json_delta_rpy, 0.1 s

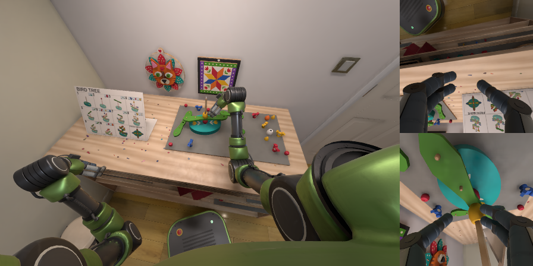R 668 -247 143, 27 44 -86, -83 56 3, 45, tips 0 -32 146, 12 31 147, -12 31 147. L 446 362 154, 27 -22 -94, 64 77 0, 34, tips 0 26 146, 12 -25 146, -12 -25 146. Base. Camera 104 -18 718, 58 -16 -80, -26 -97 0

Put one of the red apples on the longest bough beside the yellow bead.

{"right": {"position": {"x": 21.9, "y": -12.3, "z": -6.8}, "rotation": {"roll": -3.5, "pitch": 1.8, "yaw": 2.0}, "grip": 0.32, "thumb": {"thumb_x": 0.0, "thumb_y": 4.2, "thumb_z": 0.1}, "index": {"index_x": 0.0, "index_y": -5.3, "index_z": 0.1}, "middle": {"middle_x": 0.0, "middle_y": -5.2, "middle_z": 0.1}}, "left": {"position": {"x": 0.1, "y": -0.4, "z": 0.1}, "grip": 0.28}}
